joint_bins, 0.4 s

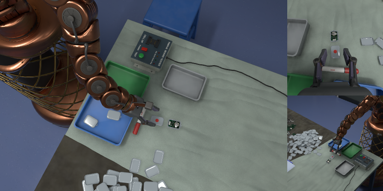R joints 34 15 -30 28 -29 -16 -127, 673 -112 63, 69 10 -72, 15 -99 0, 50. Torso joints 591. Camera 722 -302 910, -13 28 -95, 92 40 -1

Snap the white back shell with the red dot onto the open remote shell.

129 131 133 125 126 131 117 132 123
